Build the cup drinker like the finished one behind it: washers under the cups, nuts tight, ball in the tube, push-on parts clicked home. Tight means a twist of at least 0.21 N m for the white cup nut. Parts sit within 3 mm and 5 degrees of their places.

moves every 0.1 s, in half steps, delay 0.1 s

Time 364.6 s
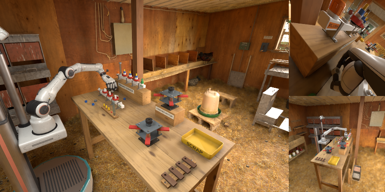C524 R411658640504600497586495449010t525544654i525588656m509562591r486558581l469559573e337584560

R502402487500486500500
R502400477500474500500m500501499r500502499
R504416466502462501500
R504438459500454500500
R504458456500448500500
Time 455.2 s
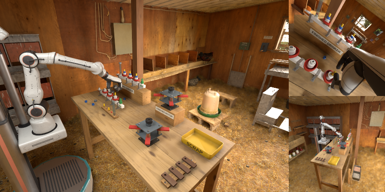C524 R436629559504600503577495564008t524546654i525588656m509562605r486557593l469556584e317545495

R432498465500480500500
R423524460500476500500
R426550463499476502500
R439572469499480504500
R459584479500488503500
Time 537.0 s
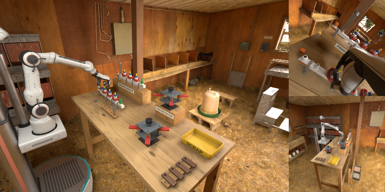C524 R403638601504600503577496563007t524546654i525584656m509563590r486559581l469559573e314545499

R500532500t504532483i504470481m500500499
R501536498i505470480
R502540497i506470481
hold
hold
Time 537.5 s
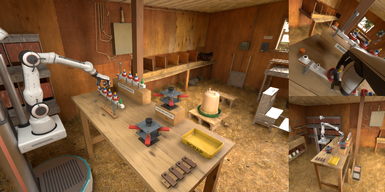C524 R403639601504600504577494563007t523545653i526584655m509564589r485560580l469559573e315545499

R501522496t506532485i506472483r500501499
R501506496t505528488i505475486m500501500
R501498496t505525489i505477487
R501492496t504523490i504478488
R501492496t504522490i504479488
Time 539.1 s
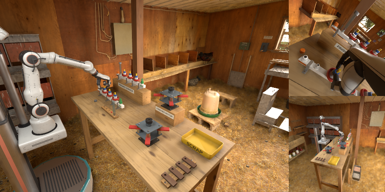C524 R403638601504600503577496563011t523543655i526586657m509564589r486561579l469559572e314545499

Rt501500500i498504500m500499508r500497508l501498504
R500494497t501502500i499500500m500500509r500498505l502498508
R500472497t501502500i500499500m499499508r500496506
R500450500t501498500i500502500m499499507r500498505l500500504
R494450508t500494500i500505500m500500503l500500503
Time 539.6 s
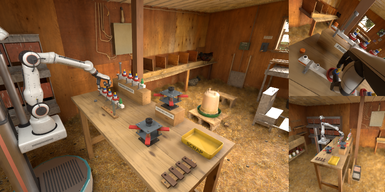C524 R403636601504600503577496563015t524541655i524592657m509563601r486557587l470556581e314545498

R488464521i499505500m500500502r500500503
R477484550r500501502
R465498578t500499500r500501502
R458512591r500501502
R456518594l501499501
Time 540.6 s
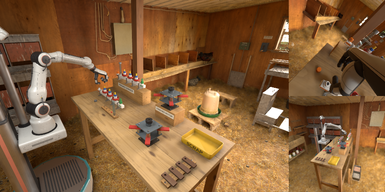C524 R387638637503600501578497563023t524535655i524598657m509562605r486557594l470555585e321550520

R480574542
R488562521
R495542507
R501524498
R501516496
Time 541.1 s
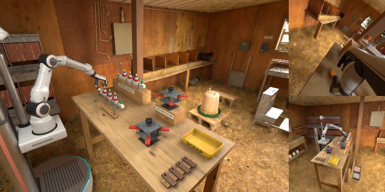C524 R382655648503600502578496563023t524535655i524598657m509562605r486557594l470555585e323555531

R500506497
R500500497500500500500
hold
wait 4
R501496496
hold
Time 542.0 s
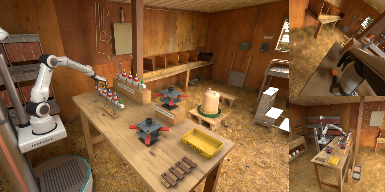C524 R382658648503600502578496563023t524535655i524598657m509562605r486557594l470555585e323555532

R500496497
hold
hold
R500514500t500503500i500497500
R500528503t500502499i500498499l500500499
R500528503t500507498i501494497m500500497r500501497l500501497
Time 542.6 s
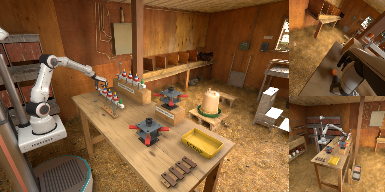C524 R382659648503600502578496563022t524536655i524597657m509562605r486557594l470555585e323556532

R500518500t500503500i500497500m500500501r500501500l500501500
R500510497t500503499i500496499m500500499r500500499l500500499
Rt500498501i500500501m500500502r500500501l500499501
Rt501500500i500498500m500501500
Rt501505499i501493498m500500496r500500496l501501497
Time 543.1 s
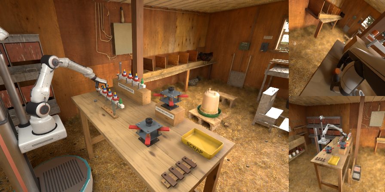C524 R382664649503600502578496563015t524540654i524593656m509562605r486557593l469555584e324557535

Rt500504501i500496501m500500501r500500501l501500501
Rt500503501i500497501
Rt499500500i500499500m500500503r500500502l500500502
Rt500506497i501493496m500501497r500500497l500501497
Rt501511495i502488494m500500495r500500496l501500496
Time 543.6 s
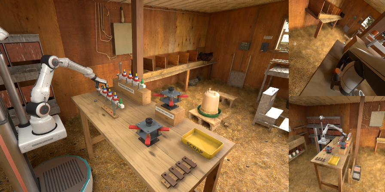C524 R382664649503600502578496563010t524544654i525589656m509561605r486557593l470555584e324557534

Rt502512495m500500495r500500496l501501496
Rt502513495i502487495m500500495r500500496l501501496
Rm500500496r500500496
Rt501513496m500500496r500501496l500501497
Rm500500496r500501496l500501497
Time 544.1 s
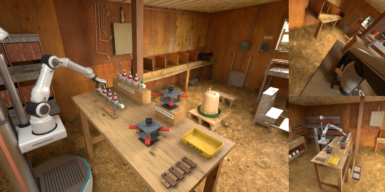C524 R382664649503600502578496563007t525546653i525586655m509562597r486557586l470557578e324557534

R500494497m500500496r499501496l500501497
R500480497m500500496r499501496l500501497
R499464494
R499446484m500502497r500502498l500501498
R497434473
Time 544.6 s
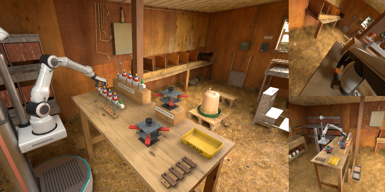C524 R382659648503600502578496563007t525546654i525587656m509562591r486559581l469559573e323556533

R494422457
R491420443r499502499
R492426438
R493438441
R495460455
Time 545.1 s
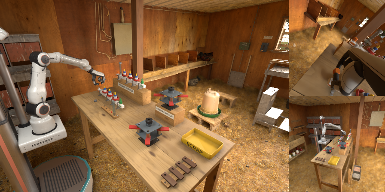C524 R380639635504600503578495563008t525546654i525587656m509564589r485561580l469559572e318549517

R496474468
R498488479
R499496487
hold
hold
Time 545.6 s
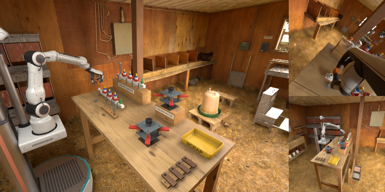C524 R380634629503600502577496563008t525546654i525587656m509564589r485561580l469559572e315546510

R500498497
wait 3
R500498497
hold
hold
R499502494505500493500
R497510490511500488500
R496524492511500488500
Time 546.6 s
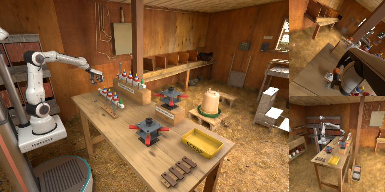C524 R380635628506600504577492563008t525546654i525587656m509564589r485561580l469559572e315546509

R497534493509500491500
R498534496
R498528496501500498500
R500520497
R500514497
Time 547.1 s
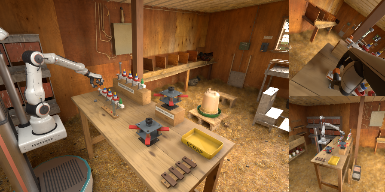C524 R379643628512599509577485562008t525546654i525587656m509564589r485561580l469559572e314546508

R503506500
R506500502
R508500503
R506500502
R504500501497500505500
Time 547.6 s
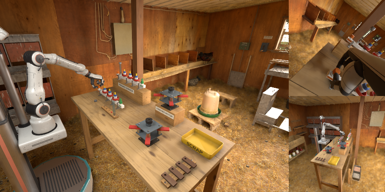C524 R380645629511599509577485562008t525546654i525586656m509564589r485561580l469559572e315546509

R504500501492500511500
R503502500489500512500
R501502498491500509500
R500502497497500505500
hold
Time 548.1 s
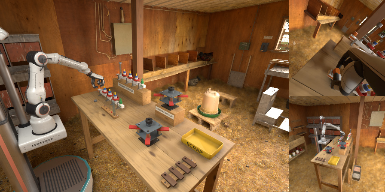C524 R380646629504600502577495563008t525546654i525587656m509564589r485561580l469559572e317547513

hold
hold
R500504497t503521490i504480489m500500501r500499500
R500510497t504530485i506472483
R500514497t504531484
R500516497t504532484i506470482m500500499r500501499
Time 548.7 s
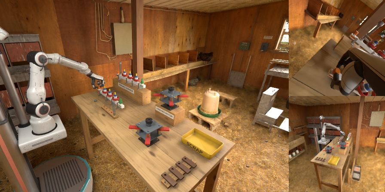C524 R380647628503600502578496563008t525546654i525586656m509564590r485560580l469559572e317547513

R500524497
R500530497i506470482
R500536497
R501538496
R502538497
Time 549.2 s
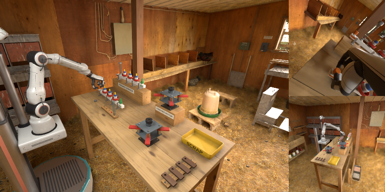C524 R380648629504600504577495563008t523546653i526587655m509564589r486561579l469559572e317547514

hold
hold
R500520497t505528488i505473486
R500506497t504525490i504476488
R501498496t504523491i504478489
R500492497t503522491i502479490
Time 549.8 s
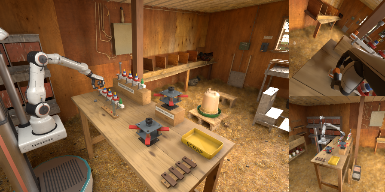C524 R380648628503600502578496563007t525546653i528586656m509564589r486561579l469559572e317548514

R498492499t502520491i500480490
hold
Rt503519491i504481490
hold
Rt502514494i503486493
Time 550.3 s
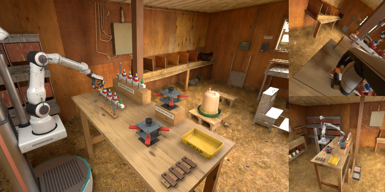C524 R380648628503600502577496563007t524547654i525587656m509564589r486561579l469559572e317547513

R500496497t500505498i500495498
R500500497t500499500i499500500
Rt500499500i499501500
Rt500499500i500501500
Rt500498500i500502500
Rt500497499i500503499
Rt500497499
Rt500499500i500502500m500500502r500499501l500499501
R501494498t500498501i499502501m500499508r500496504l501498505
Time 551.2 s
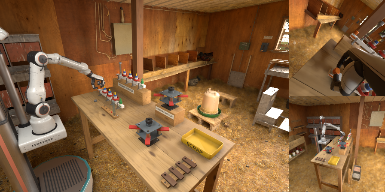C524 R380648628503600502578496563014t524542654i525591656m509564589r486561579l469559572e317547513

R501472498t500497501i499503500m500499508r500497509l500498504
R502450494m500500509r500500506l501498507
R508440479t500498500i500502500m500500508r500500504l501499505
R518444461m500499507r500500503l501500504
R531448441r500500503l501500502
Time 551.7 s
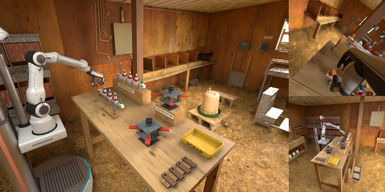C524 R381639627503600502578496563019t524539655i524595656m509563601r486558588l469556580e316546510

R541456421r500500503l500500503
R545466412r500500503
R547474408
R546480410r500499502l501499501
R547482408
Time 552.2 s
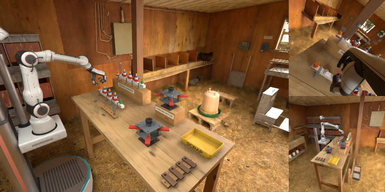C524 R392629606503600503577496563019t524538655i524596657m509562605r486558592l469556584e311544496

R548484407
R547488408
R547490408m500500501
R550492408
R548494407
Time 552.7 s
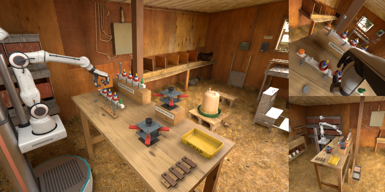C524 R404625581503600503577496563019t524538655i524596657m509562605r486557594l470555585e303544487

R547494408
R548494407
R548496407
R548498407
R550500408498500499500
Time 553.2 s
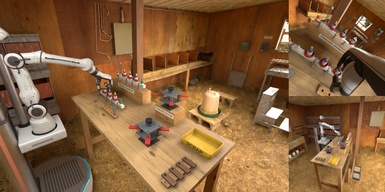C524 R418623556503600503577496563019t524538655i524596657m509562606r486557594l470555585e300544488

R549500410
R547500408
R546502410
R546504410
R546506413
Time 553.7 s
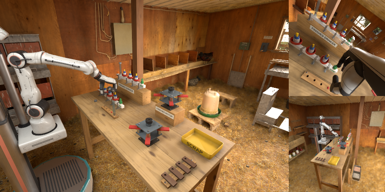C524 R431623531503600504577495563019t524538655i524596657m509562606r486557594l470555585e305544491

R538506424
R527504443
R519504462
R509504480
R505502489
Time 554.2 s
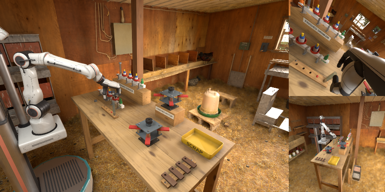C524 R440625513503600503577495563019t524538655i524596657m509562606r486557594l470555585e315544491

hold
R500500500
hold
R498500499
hold
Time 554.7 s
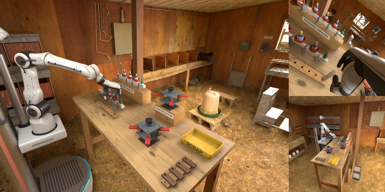C524 R441626511503600503577496563019t524538655i524596657m509562606r486557594l470555585e315544491

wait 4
R498500503
hold
hold
hold
R498518503t501505500i501495500
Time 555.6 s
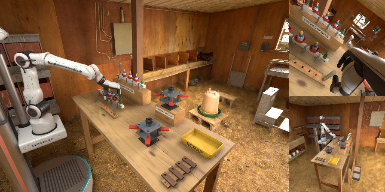C524 R441626511503600503577496563019t524538655i524596657m509562606r486557594l470555585e315544491

R496538509t500503499i500497499m500500499r500500499l500500499
R495540507t501501500i500498500m500501500r500500501l500501500
R497526500t500499500i500498500r500501500
R498512499t501503499i501494498m500500497r500501498l501501498
Rt500502500i500498500m499500500r499500500l501500500
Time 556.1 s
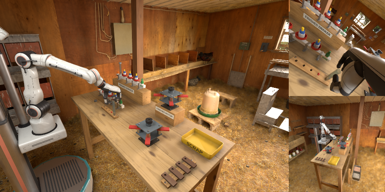C524 R441634513503600502577496563015t524540654i525591656m509562605r486557594l470556584e316544491

Rt500503499i500497499m500500499r500500499l500499499
Rt500500501i500499501m500500502r500500501l500499501
Rt500503501i500496501r500500501
Rt500504501i500496501
Rt500505500i501495500
Rt500504500i501494500
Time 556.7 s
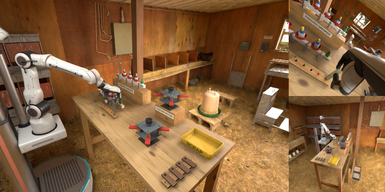C524 R441634513503600503577496563006t525546655i525586657m509562605r486557594l470555584e316544491

Rt500500499i500498499
Rt501505497i501495496m500500497r500500497l500501497
Rt501509495i502491494m500499495r500500496l501501496
Rt501510495i502491495r500500496
Rt501511496i501490496m500500495r500500496l501501496
